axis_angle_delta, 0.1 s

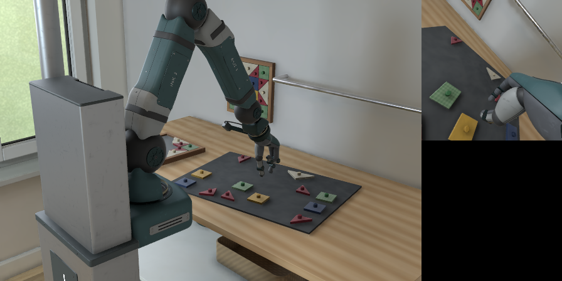R 519 27 88, -5 -4 -100, 100 8 -5, 13, tips 15 27 124, 15 67 125, 6 43 74. Base. Camera -555 -965 710, 61 71 -34, 76 -65 0

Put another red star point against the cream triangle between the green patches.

position: -1.3 -7.4 -0.3; rotation: 0.08 -0.13 -0.99 10.6; gripper: 1.3; thumb: 0.0 0.0 0.0; index: 0.0 0.0 0.0; middle: 0.0 0.0 0.0
base: 0.0 0.0 0.0
